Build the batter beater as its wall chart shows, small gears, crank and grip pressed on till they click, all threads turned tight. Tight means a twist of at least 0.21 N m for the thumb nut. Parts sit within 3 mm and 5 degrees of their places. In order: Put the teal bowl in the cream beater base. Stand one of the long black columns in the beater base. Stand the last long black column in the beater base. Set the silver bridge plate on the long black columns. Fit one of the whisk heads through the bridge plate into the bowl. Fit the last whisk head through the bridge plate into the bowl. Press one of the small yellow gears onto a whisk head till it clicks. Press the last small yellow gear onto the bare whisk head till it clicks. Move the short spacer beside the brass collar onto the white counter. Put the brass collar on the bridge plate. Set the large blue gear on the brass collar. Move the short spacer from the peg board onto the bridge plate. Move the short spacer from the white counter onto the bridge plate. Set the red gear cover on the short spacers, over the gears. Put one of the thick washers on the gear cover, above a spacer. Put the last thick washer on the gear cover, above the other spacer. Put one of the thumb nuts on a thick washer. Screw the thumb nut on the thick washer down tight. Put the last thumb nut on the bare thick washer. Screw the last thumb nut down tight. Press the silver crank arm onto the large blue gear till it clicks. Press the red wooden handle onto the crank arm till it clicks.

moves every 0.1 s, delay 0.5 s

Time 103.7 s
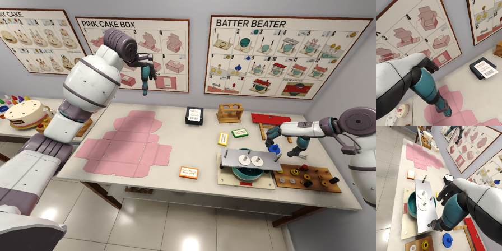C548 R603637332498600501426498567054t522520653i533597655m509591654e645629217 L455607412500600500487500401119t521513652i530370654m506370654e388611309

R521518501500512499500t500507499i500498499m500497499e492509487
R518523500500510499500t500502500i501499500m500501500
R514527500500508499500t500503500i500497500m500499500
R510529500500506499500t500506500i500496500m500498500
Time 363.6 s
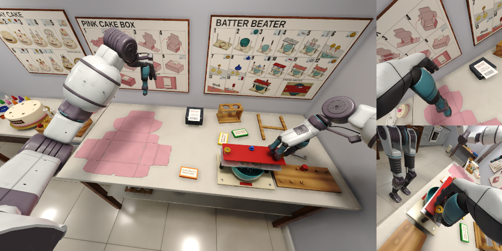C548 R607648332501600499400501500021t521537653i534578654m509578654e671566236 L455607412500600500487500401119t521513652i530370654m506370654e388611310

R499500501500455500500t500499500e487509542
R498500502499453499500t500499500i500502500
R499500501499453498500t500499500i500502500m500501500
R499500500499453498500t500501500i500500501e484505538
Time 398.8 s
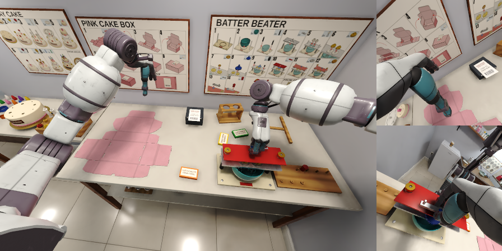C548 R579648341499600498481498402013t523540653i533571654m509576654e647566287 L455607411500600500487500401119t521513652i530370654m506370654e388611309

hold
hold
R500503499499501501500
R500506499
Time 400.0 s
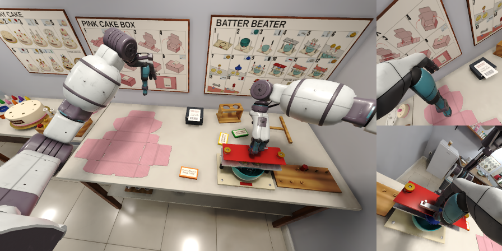C548 R579649342498600497478497403013t523540653i533571654m509576654e647567288 L455607412500600500487500401119t521513652i530370654m506370654e388611310

hold
hold
hold
R501512500
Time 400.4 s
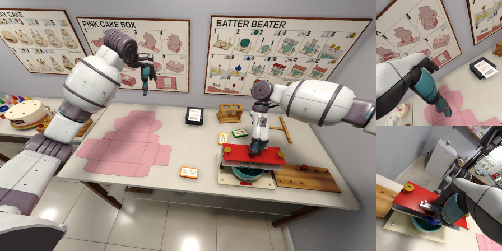C548 R580649342498600496475496403013t522539653i533569653m509575653e647568288 L455608412500600500487500401119t521513652i530370654m506370654e389611310

R501508500e500499500
R500504500
R500500500
R500498500
R500497500
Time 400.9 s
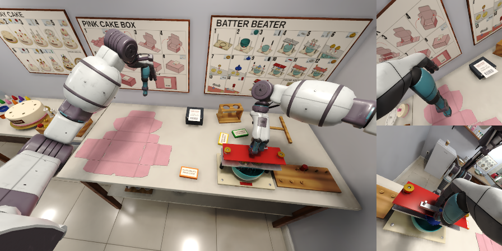C548 R580649342498600496475496403013t522539653i533569653m509575653e647568288 L455608412500600500487500401119t521513652i530370654m506370654e388611310

R500497500t502531488i498487495m499485494
Rt502526491i499490496m499487495
hold
hold
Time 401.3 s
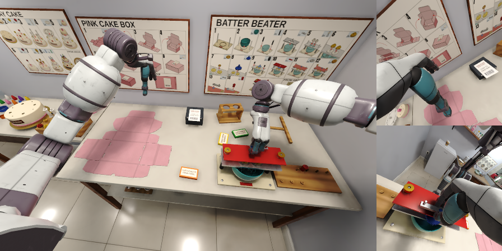C548 R579649341498600496475496403013t522540653i532570653m509575653e647567287 L455607411500600500487500401119t521513652i530370654m506370654e388611309

hold
hold
R500501499
hold
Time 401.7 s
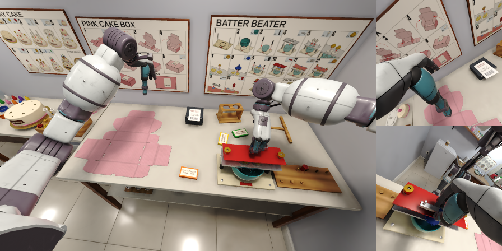C548 R579648342497600496475496403013t523539653i533570654m509576654e648566287 L455607412500600500487500401119t521513652i530370654m506370654e388611309

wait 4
R500502500
hold
hold
hold
R500504499
R500507499500501500500
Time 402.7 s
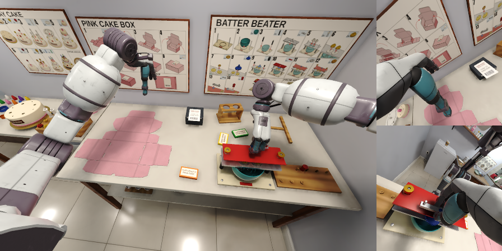C548 R579648341497600496475496403013t523539653i533570653m509576654e647567287 L455607412500600500487500401119t521513652i530370654m506370654e388611309

R500509500500502500500
R501510500t502528490i498489496m499486494
R501513500499501500500t502532488i497487495m498484493
R501516500499502500500t503536486i497486495m498483493
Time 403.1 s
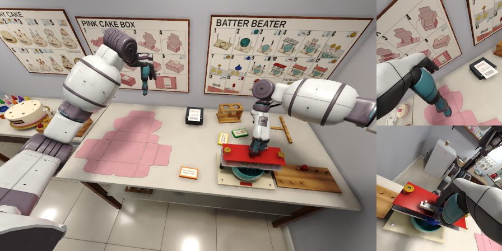C548 R579649341497600496475496403013t523539653i533570653m509576654e647567287 L455607412500600500487500401119t521513652i530370654m506370654e388611309

R501519500t504537484i497486494
R501521500
hold
hold
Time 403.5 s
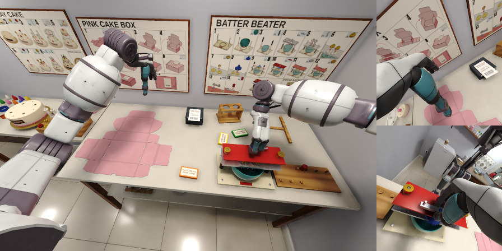C548 R580649342497600496473496404013t522539653i533570653m509575653e648568288 L455607412500600500487500401119t521513652i530370654m506370654e389611310

hold
hold
hold
R500516500
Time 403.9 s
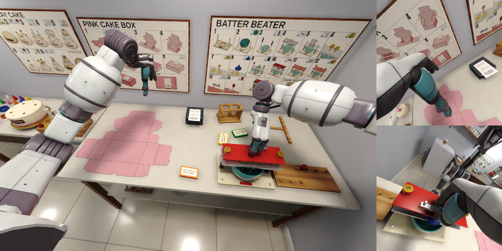C548 R580650343498600496472495404013t522539653i533569652m508575653e648568288 L455608412500600500487500401119t521513652i530370654m506370654e389611310

R500511500
R500507500
R500502500e501497499
R500499500
R500497500
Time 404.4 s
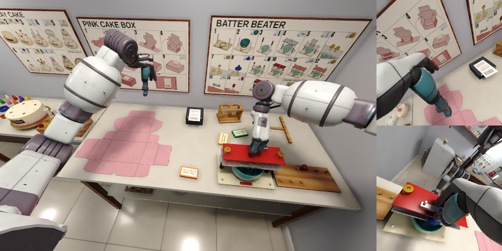C548 R580650342498600496472495404013t522539653i533569652m508575653e648568288 L455608412500600500487500401119t521513652i530370654m506370654e389611310

Rt503534487i498486495m500484493
R500499499t502527490i499489496m500487494
Rt501525491
Ri498489496
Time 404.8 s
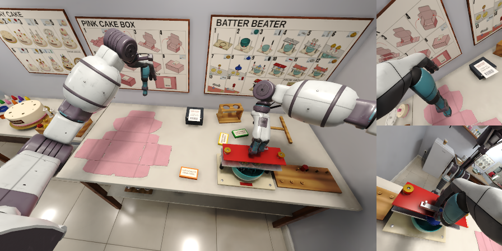C548 R579649341497600496472495404013t522540652i533570653m508575654e648567286 L455607411500600500487500401119t521513652i530370654m506370654e388611309

hold
hold
hold
R500502500
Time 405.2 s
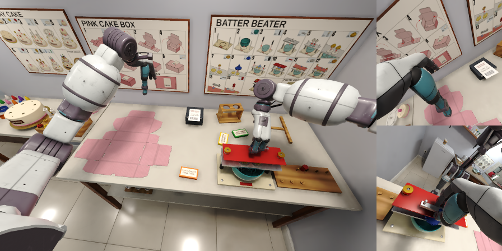C548 R580648341497600496472496404013t523540653i533571654m509576654e648567286 L455606412500600500487500401119t521513652i530370654m506370654e388611309

R500503500t501520494i499492497m500490496
Rt500507498i500497499m500497499
Rt500500499i500501500m500501500
Rt500500499
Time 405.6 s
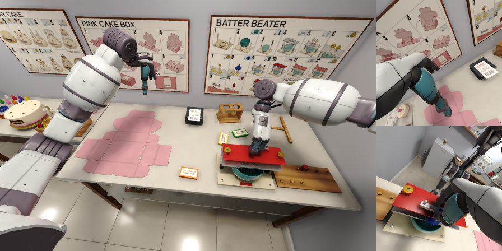C548 R580648341497600496472495404013t523540653i533571654m509576654e648567286 L455607412500600500487500401119t521513652i530370654m506370654e388611309

Rt501500500i499501500
Rt501500500i500501500m500501500
Rt500498500i500503500m500503500
Rt499496500i500508500m500506500
Ri500508500
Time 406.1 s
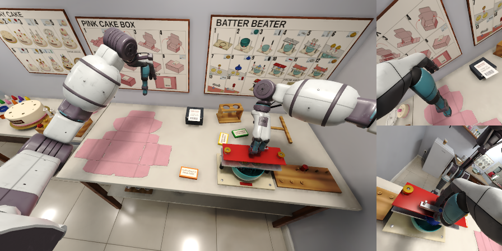C548 R580648341497600496472495404017t522538653i533572654m509577654e648567286 L455607412500600500487500401119t521513652i530370654m506370654e388611309

Rt499498500m500502500
R500500500
R500496501499500500500
R499492502i500501501
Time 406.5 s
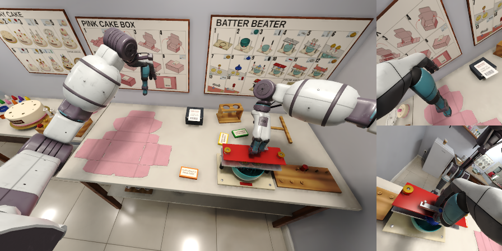C548 R580648341497600496472495404021t523536653i533574654m509579654e648567286 L455607412500600500487500401119t521513652i530370654m506370654e388611309

R499490503498500499500
R499491502
R499493502
R499495501499500500500
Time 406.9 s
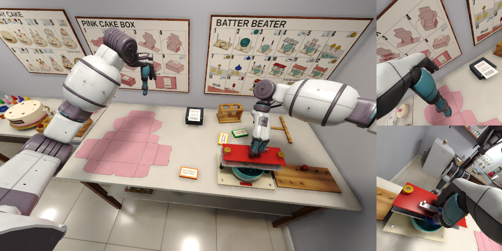C548 R580648341497600496472495404028t522533653i533581654m509583654e648567286 L455607412500600500487500401119t521513652i530370654m506370654e388611309

hold
hold
Ri500498500m500499501
Rt499503501i500494500m500496501
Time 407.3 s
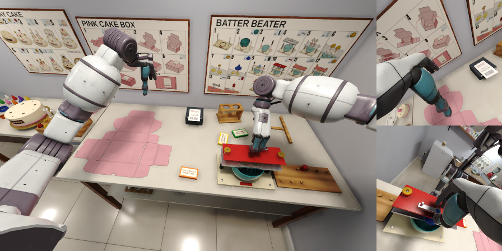C548 R579644342498600494472493404029t522533653i533582655m509583654e647566287 L455607412500600500487500401119t521513652i530370654m506370654e388611309

Rm500495500
Rt500504500i500494499m500494499
Rt500505500i500494500m500494500
Rt500505500m500495500
Rt500505500i500496500m500495500
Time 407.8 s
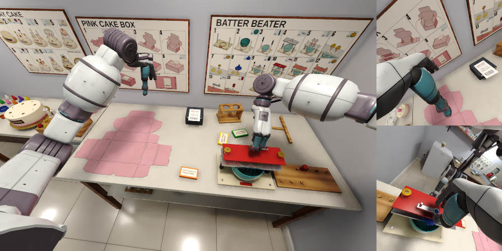C548 R579643343498600493472493404028t522533653i533581655m509582655e647565288 L455607412500600500487500401119t521513652i530370654m506370654e388611309

Rt500505500i500494500m500494500
Rt500505500i500494500m500495500
Rt500505500i500494500m500494500
Rt500505500
